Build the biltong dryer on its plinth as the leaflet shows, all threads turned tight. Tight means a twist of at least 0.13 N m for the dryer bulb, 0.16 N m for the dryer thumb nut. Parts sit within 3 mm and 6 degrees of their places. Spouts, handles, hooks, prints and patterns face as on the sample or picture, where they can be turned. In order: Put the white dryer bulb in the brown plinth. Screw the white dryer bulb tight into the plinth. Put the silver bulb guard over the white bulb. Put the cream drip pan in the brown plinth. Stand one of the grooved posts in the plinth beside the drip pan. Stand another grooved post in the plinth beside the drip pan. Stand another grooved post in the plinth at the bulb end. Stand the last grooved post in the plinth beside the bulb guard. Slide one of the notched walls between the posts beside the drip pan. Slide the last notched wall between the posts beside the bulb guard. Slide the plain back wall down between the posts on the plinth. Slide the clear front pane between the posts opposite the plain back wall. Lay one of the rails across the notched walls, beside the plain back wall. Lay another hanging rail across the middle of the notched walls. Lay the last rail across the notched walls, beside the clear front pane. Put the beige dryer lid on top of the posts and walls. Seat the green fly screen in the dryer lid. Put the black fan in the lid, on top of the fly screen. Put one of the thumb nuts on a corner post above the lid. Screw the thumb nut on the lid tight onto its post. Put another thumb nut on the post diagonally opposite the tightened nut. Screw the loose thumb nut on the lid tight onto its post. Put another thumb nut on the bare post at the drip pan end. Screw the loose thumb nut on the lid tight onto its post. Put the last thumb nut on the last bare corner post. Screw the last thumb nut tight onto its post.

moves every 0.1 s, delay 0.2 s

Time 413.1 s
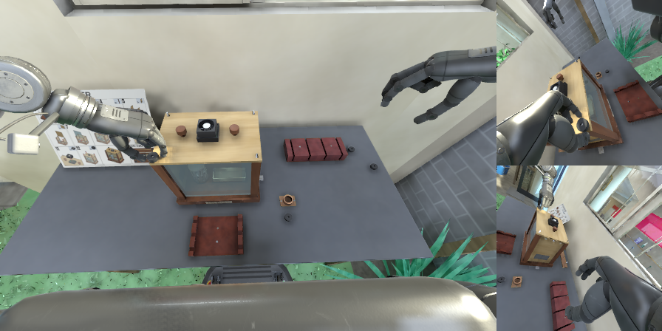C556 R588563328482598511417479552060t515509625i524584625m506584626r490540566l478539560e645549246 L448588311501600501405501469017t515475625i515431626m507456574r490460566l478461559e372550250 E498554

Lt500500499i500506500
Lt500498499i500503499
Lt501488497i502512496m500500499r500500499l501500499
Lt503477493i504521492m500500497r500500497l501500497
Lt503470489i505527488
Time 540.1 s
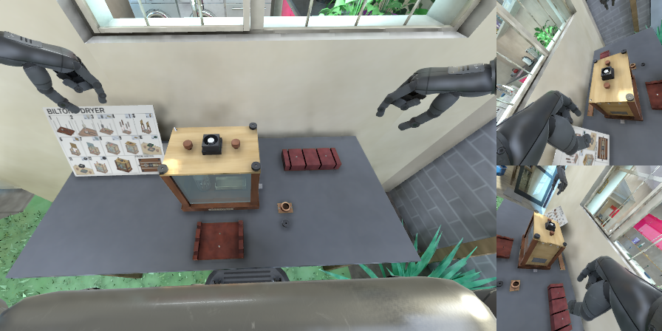C555 R588569331482598512418478553024t514519624i515574625m506543574r490540566l479539560e645550247 L415563333500600500421500439024t515480624i515426626m507457574r490460566l479461560e375557259 E498554

Le499495498
Le497488494
Le497487493
Le497488493
L500499499500500500500e497486493
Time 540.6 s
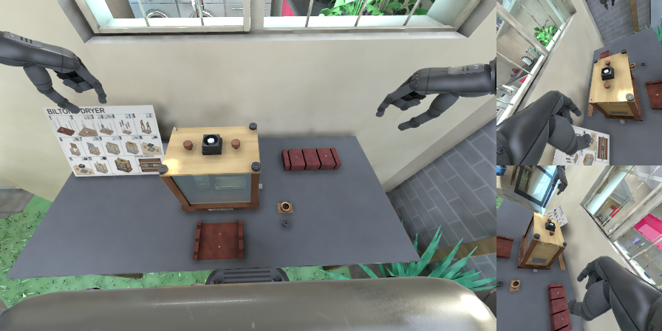C555 R588569330482598512418478553024t514519624i515574625m506543574r490540566l479539560e645550247 L415563333500600500421500439024t515480624i515426626m507457574r490460566l479461560e374554258 E498554

Le498488494
Re500498499 L500499500e499489495
Re500501500 Le499489495
Le500490495
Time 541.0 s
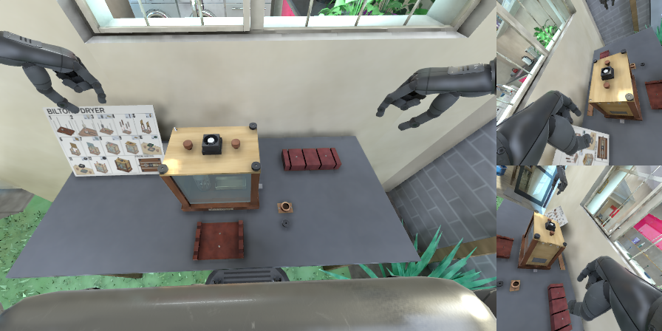C554 R588569331482598512418478553024t514519624i515574625m506543574r490540566l479539560e645550247 L415563333500600500421500439024t515480624i515426626m507457574r490460566l479461560e373549255 E498554

Le500488495
hold
Le500492496
hold
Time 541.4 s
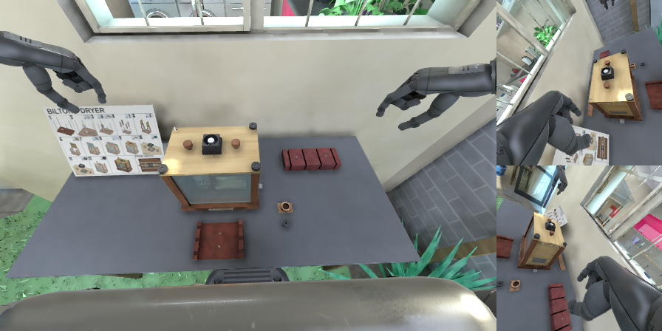C555 R588569331482598512418478553024t514519624i515574625m506543574r490540566l479539560e645550247 L415563333500600500421500439024t515480624i515426626m507457574r490460566l479461560e373544253 E498554

hold
hold
L507502498
L516504495500499500500
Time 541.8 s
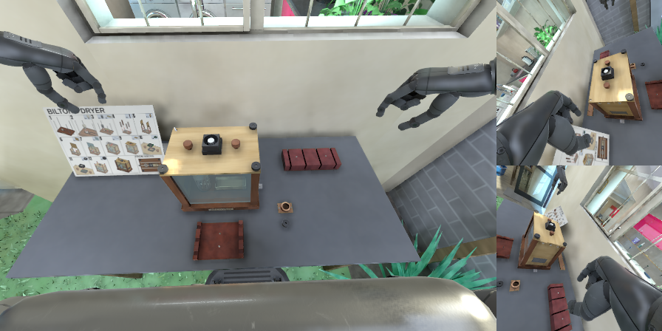C555 R588569331482598512418478553024t514519624i515574625m506543574r490540566l479539560e645550247 L415563333500600500421500439024t515480624i515426626m507457574r490460566l479461560e373542252 E498554

L528506492500498500500
L537509490500497500500
L544511488500497500500
L548512486500497500500e503495507
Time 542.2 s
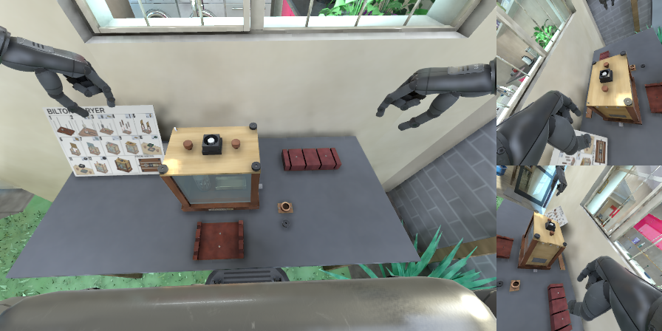C555 R588569331482598512418478553024t514519624i515574625m506543574r490540566l479539560e645550247 L422565331500600500422500437024t515480624i515426626m507457574r490460566l479461560e373543252 E498554

L550513486500496500500
L549512486500496499500
L549513486500497499500
L548513487500497500500
